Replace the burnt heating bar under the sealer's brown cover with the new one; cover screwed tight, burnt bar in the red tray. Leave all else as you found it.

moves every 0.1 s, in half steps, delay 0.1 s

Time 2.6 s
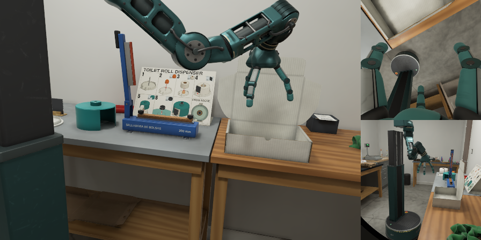C515 R566531455509600504535500406148t500416653i573542653m427542653e507499423

hold
B501500498
B502500493
B504500485
B507500477
R502500500 B510500470
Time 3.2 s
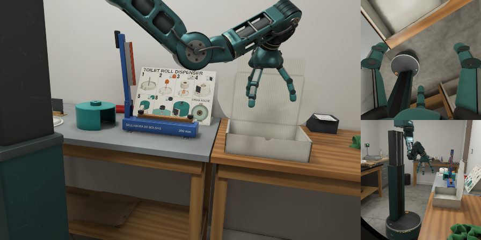C515 R568531452509600503533500406148t500416653i573542653m427542653e508499422

B512500463
B514499456
B516499449
R501500498 B518499444
B519499439
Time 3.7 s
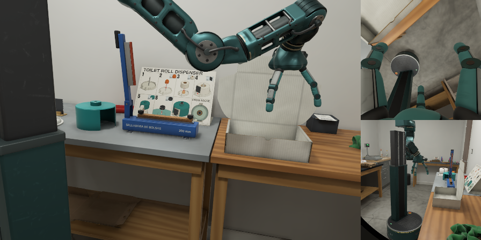C515 R580531437509600502518500402148t500416653i573542653m427542653e516499417

B521499433
B523498428
B525498424
R500500498 B525498421
B526498419
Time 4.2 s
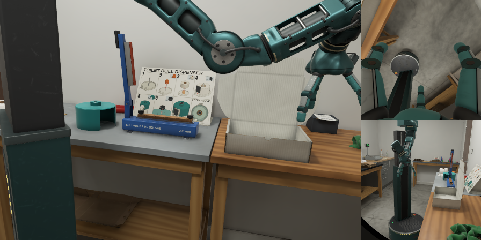C515 R594531407510600499492500400148t500416653i573542653m427542653e526499405

B527498416
B528498414
B528498412
B528497412
B528497412
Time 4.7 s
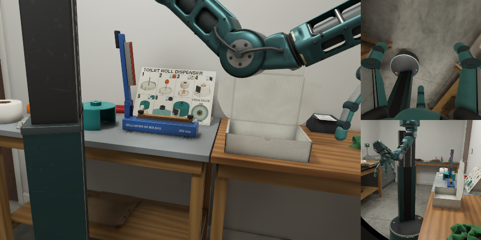C515 R600531368509600497462500407148t500416653i573542653m427542653e535499387

B527497414
B526497417
B526497418
B526498422
B525498425
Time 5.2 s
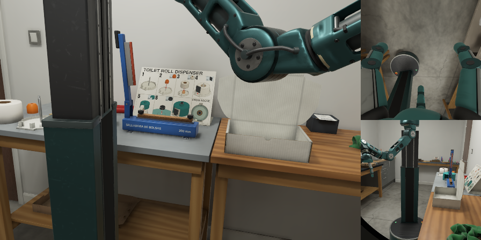C515 R593531329507600494436500424148t500416653i573542653m427542653e537499367

B523498427
B522498430
R500500500 B520498437
B518498443
B516498449
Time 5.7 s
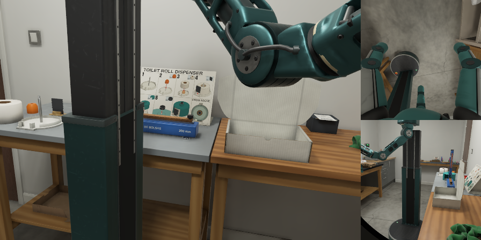C515 R580531300506600492419500442148t500416653i573542653m427542653e535499350

B515499454
B512499461
B510499467
R500500502 B508499474
B506499481
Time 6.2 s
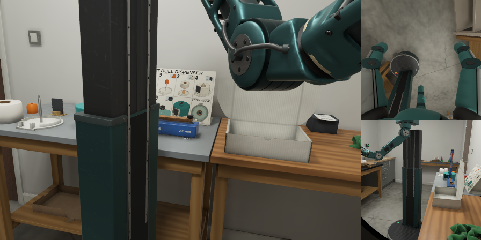C515 R569531285504600492411500455148t500416653i573542653m427542653e531499341

B503499489
R500498502 B499499496
B491499502
B480499506
B469499508
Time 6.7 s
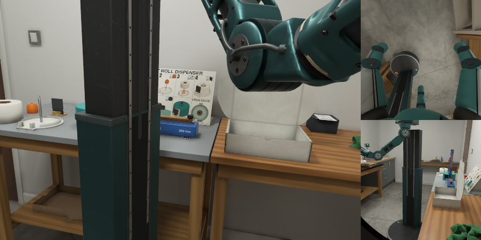C515 R568531285504600492410500455148t500416653i573542653m427542653e530499340

R493496504 B458499510
B449499514
B441499518
B435499521
R500500502 B432499523
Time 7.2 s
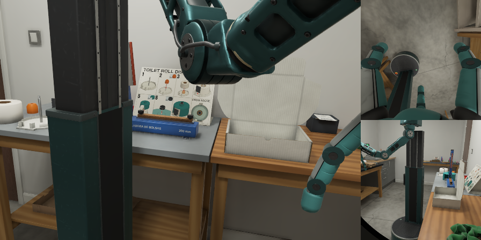C515 R553531300505600492414500449148t500416653i573542653m427542653e514499351

B431499525
B432499525
B435499524
B441499522
B448500520
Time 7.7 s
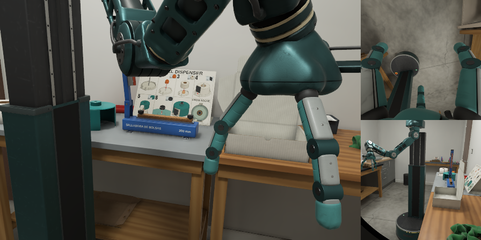C515 R530531320506600492419500441148t500416653i573542653m427542653e487499367

B457500517
R503502497 B466500513
B477500510
B490501504
R506502499
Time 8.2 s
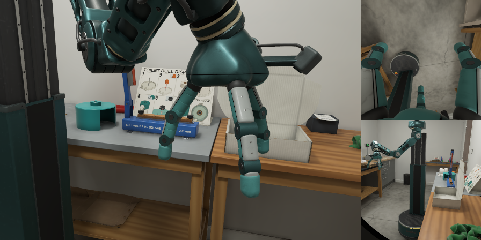C515 R517531329506600492422500437148t500416653i573542653m427542653e469499375

hold
hold
hold
hold
hold
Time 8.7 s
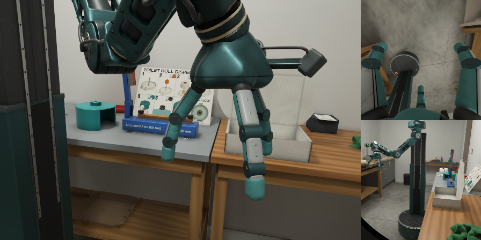C515 R518531329506600493422500437148t500416653i573542653m427542653e469499375

hold
hold
R515504511500498500500t500502500i499499500m501499500 B500500500
R529504524500496498500t500507500i494497500m506497500
R552508549499492496500t500512500i490494500m510494500
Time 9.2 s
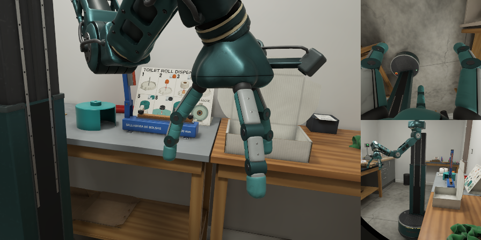C515 R520531331506600493423500436148t500417653i572541653m428541653e470499375

R572512571501488496500t500511500i490494500m510494500
R585514590500486494500t500508500i491495500m509495500
R587514598502486493500t500505500i491495500m509495500
R582516605502486493500t500504500i491495500m509495500
R577514610502484493500t500506500i491495500m509495500
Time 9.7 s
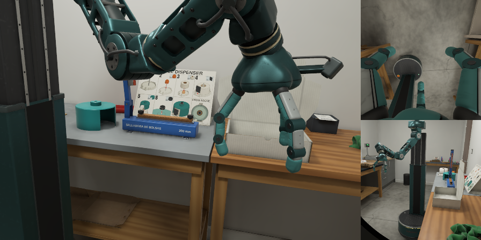C515 R537534349511599494429504429118t500432653i558533653m442533653e477503385

R568512613502484493500t500507500i491495500m509495500
R562512616504484493500t500508500i496498500m504498500
R557512620504484493500t500508500i496498500m504498500
R552512625504484493500t500508500
R544512625504484493500t500508500i484491498m516491498
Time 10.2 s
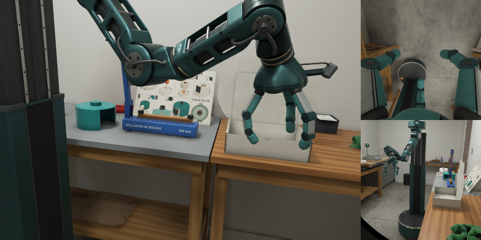C515 R556538382518598499442510419093t500444653i547527653m453527653e484507399

R537512629506484492500t500498500i499499500m501499500
R529510629507484494500t500500499
R521510631507484494500
R514508630507484494500t500502500
R509508632507484496500
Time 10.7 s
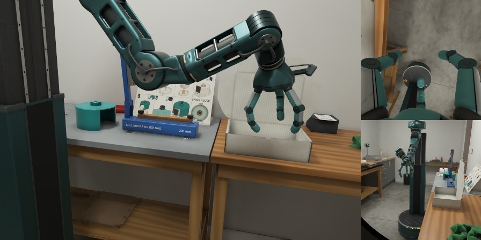C515 R565541416523597506454516413087t500447652i545526653m455526653e485511414

R500508632509484496500
R493508634509484496500
R484508632509484496500
R477506630509484496500
R471506629510484498500
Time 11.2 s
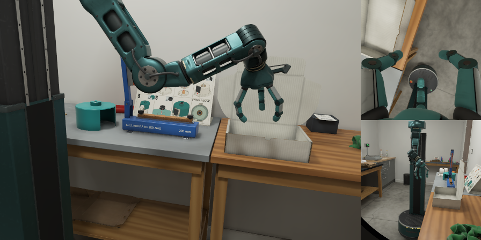C515 R563543451524596516468524408088t500448653i545526653m455526653e482515427

R464504627510484498500
R458504626510482498500
R450504622510482498500
R441504618510482499500
R434504616511484501500
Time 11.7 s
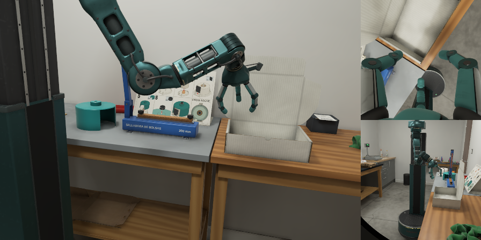C515 R552544484523593527483531407088t500448653i545526653m455526653e476518438

R430502613511484501500
R424502608511482501500
R417500604511482501500
R411500597511482501500
R411498589511482501500
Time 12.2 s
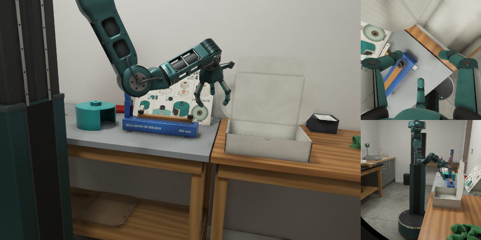C515 R532544513517591538496539408088t500448653i545526653m455526653e468521446

R416500575511484503500
R436500555509488504500
R459500533505492503500
R481498515
hold
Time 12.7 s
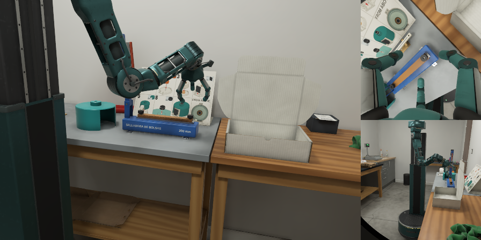C515 R515544528511589545506545411088t500448653i545526653m455526653e460523449

hold
hold
R499506494494502501500
R496516484486506503500
R493530473475510508500
R491542463466512511500
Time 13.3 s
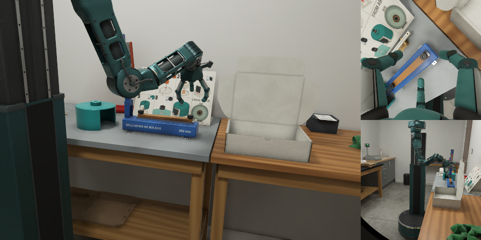C515 R515546527510590541503541409088t500448653i545526653m455526653e460523449

R489548457458514513500
R487552456456516515500
R488558460462514514500
R492562469469510510500
R496550483483506504500
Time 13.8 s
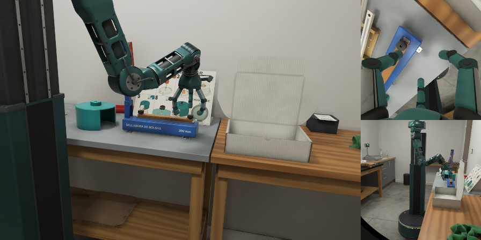C515 R512559515502600508489508401088t500448653i545526653m455526653e461523452

R498534492
R500518498
hold
hold
hold
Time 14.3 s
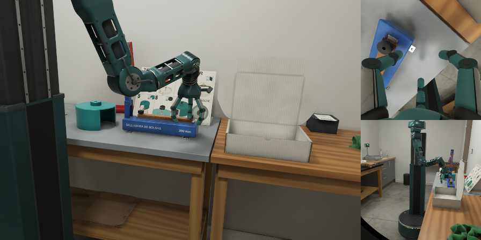C515 R511567513500600500486500401088t500448653i545526653m455526653e460523452

R515502519
R528502536498500500500
R528500538
R520500532
R505500530t500490501
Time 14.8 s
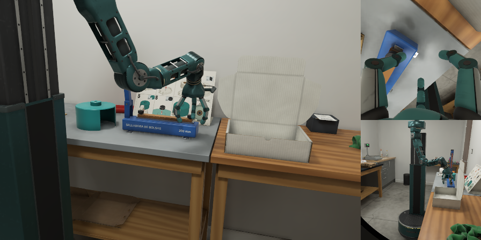C515 R516567517500600499486499401083t500455652i545526653m455526653e464520457

R490500525t500489501
R474500519t500491500
R463500509t500494500
R458500498
R462500489t500503500
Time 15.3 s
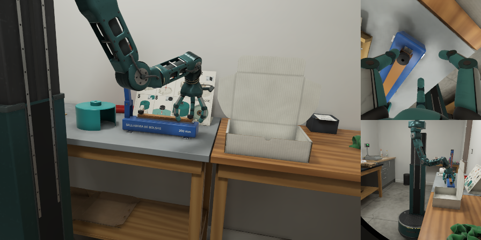C515 R513567523500600500485500401093t500440653i545526653m455526653e464519459

R472500480t500507500
R483500475t500509500
R500502475t500510500
R513502478t500510499
R529500482t500509499
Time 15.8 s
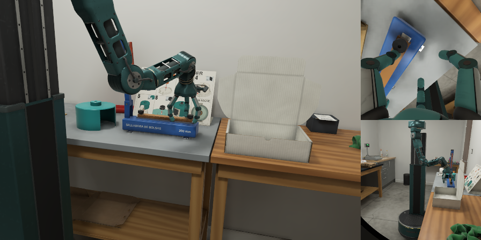C515 R507567519500600500487500401091t500443653i545526653m455526653e460522456

R540500488t500507500
R549498498t500502500
R542500512t500496501
R526500522t500492501
R509500527t500491501
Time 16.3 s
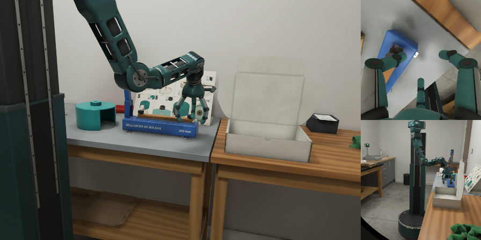C515 R516567518500600500486500401082t500456652i545526653m455526653e464520457

R489498523t500491501
R476498519t500490501
R466500511t500493500
R457502503
R459502492t500503500
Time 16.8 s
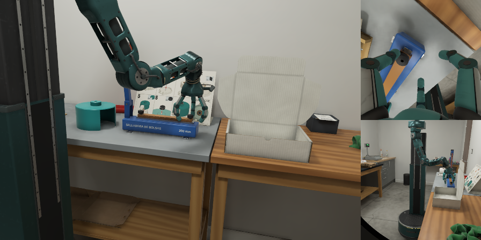C515 R513567522500600500485500401093t500440652i545526653m455526653e465519459

R466500482t500506500
R481500476t500508500
R496500474t500509500
R513500476t500509500
R524500481t500508500
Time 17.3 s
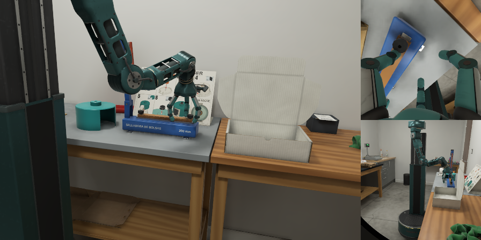C515 R507567519500600500486500401090t500444652i545526653m455526653e460522456

R536500489t500506500
R547500496
R544502510t500496500
R532502519t500492501
R513500526t500490501
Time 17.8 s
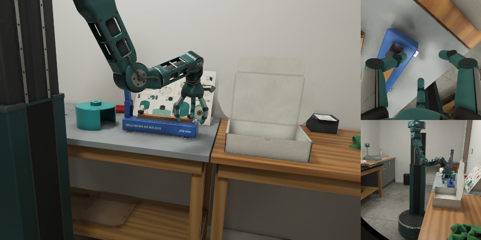C515 R515567517500600500486500401082t500457652i545526653m455526653e464520456

R496498526t500489501
R481500521t500489500
R469500514t500492500
R458500506
R458500496
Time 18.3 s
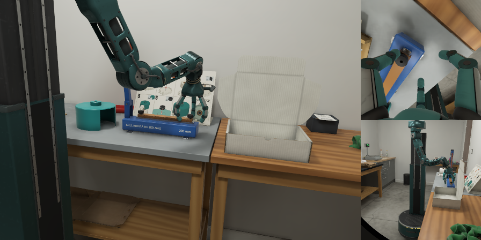C515 R514567522500600500485500401093t500440652i545526653m455526653e465519459

R467500484t500505500
R476500477t500507500
R491500473t500509500
R506500474t500509500
R515502471t500508500
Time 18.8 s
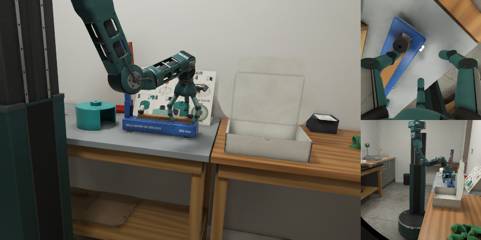C515 R507566519500600500486500401090t500444652i545526653m455526653e460522456

R521500468
R521500470t500504500
R514500480t500499500
Rt500497500
hold
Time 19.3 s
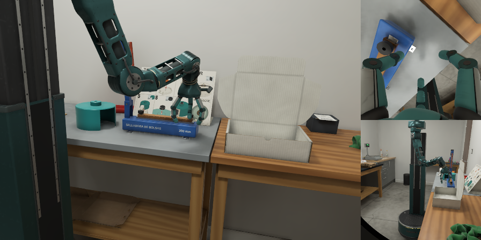C515 R511567513500600500486500401086t500450652i545526653m455526653e460523453

hold
R498500500502500500500
hold
R501500498500500500500
hold
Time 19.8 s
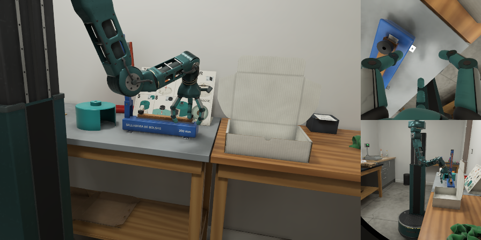C515 R511567513500600501486501401087t500448652i545526653m455526653e460523452

R503500503
R515500519
R528500536
R528498538
R520500530t500494501
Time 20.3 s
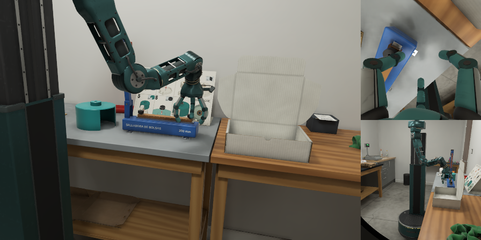C515 R515566516500600500486500401083t500455652i545526653m455526653e463521455

R505500528t500490501
R490502525t500489501
R474500519t500491500
R464500511t500494500
R459500500
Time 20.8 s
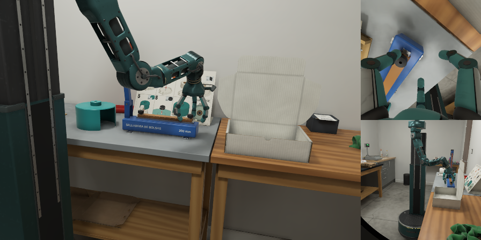C515 R515566522500600500485500401092t500442653i545526653m455526653e465519459

R462500489t500503500
R470502481t500506500
R482502478t500509500
R496502476t500510500
R511500477t500510500
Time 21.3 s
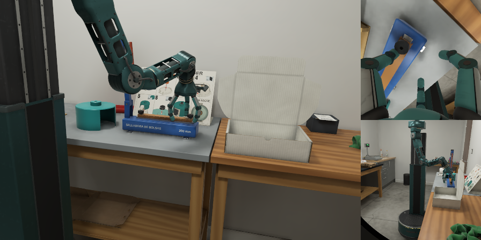C515 R507566520500600500486500401092t500442652i545526653m455526653e460522456

R524500481t500509500
R538500486t500507500
R547502496
R544502510t500497500
R530502519t500493501
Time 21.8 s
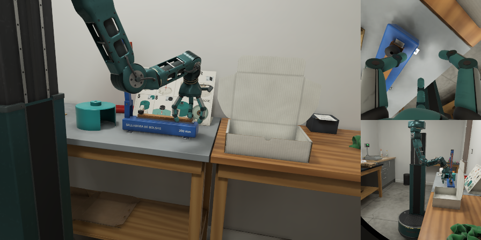C515 R513566517500600500487500401081t500458652i545526653m455526653e463521455

R517500525t500490501
R512500524t500490501
R510498524t500490500
R489498532t500496500
R466500537t500501500
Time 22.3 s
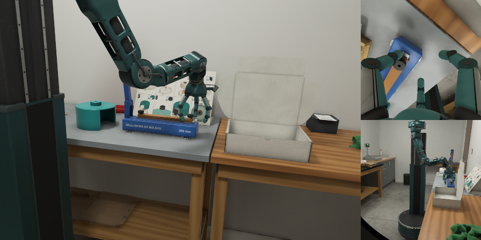C515 R518566522500600500486500401089t500446653i545526653m455526653e467518460

R470502526
R486500510
hold
hold
hold
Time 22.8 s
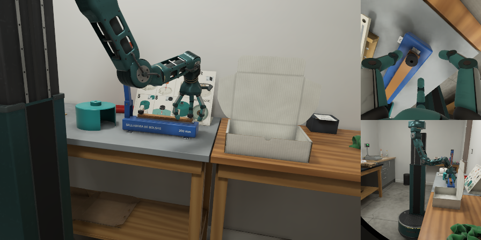C515 R513567527500600500486500401088t500447653i545526653m455526653e465518462

hold
R502500500
hold
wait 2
R501496512500514500500t500505500i495497500m505497500
R502492524500526500500t500511500i491495500m510494500
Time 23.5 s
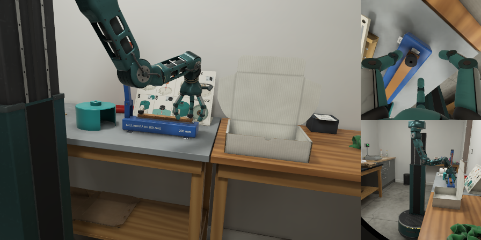C515 R513567527500600500486500401088t500447653i545526653m455526653e465517462

R503494526500532500500t500512500i490494500m510494500
R501500520500532500500t500512500i489494500m511494500
R501504514500532500500t500513500i489494500m511494500
R502504510500530500500t500503499i498499499m502499499
R503502503500518498500t500506499i493496498m507496498
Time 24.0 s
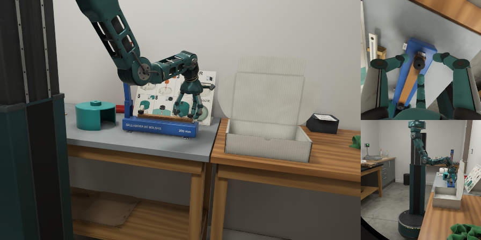C515 R514566532500600500460500408055t500465653i531518653m469518653e465516466

Rt500503500i497498500m503498500
Rt500504500i496498500m504498500
R500500500500500500500t500501500i500500501m500500501
Rt500504499i495497499m505497499
R499502502t500505500i496498500m504498500
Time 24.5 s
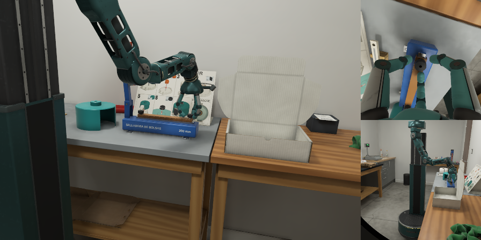C515 R514566533500600500453500412044t500470652i527515652m474515652e464516466

R499502502500500502500t500509500i492495500m508495500
Rt500510501i491495501m509495501
R500500500500498500500t500503500i497498500m502499500
R500500500500484500500t500506498i492495497m508495497
R500500500500466500500t500509495i487493493m513493493
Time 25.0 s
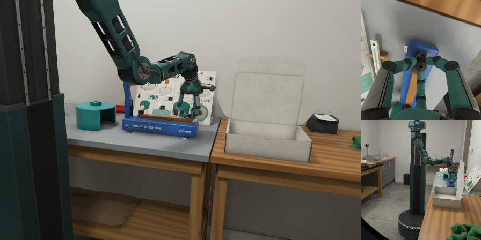C515 R514567533500600500454500411025t500480652i518511653m482510653e465516467

R500500500502448500500t500509496i488493494m511493494
R500498500502436500500m510494495
R500498500500430500500
R500498500500430500500
R500498500500430500500
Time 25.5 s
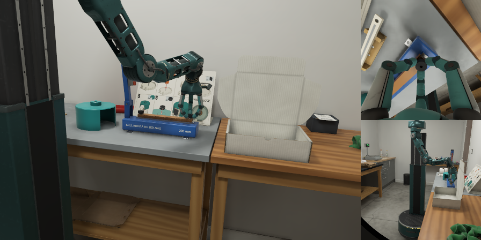C515 R514567533500600500504500400021t500481651i517510652m484509652e469514467

R500498500500430502500
R500498500500430502500
R500498502500428500500
R500498502500428500500
R500498502500432500500m511494494
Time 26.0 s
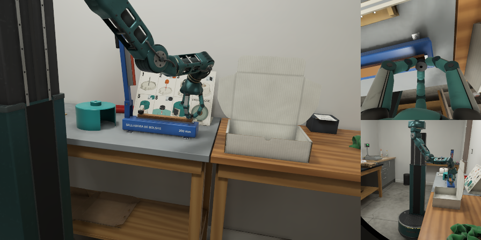C515 R514567533500600500563500422021t500482651i517510652m484509652e477506472

R500498500500442500500t500509496i487492493m513493493
R500498500500454500500t500510495i485491492m514492492
R500496500500474500500t500511495m515492492
R500494502
R500494500t500509496i487492493m512493494
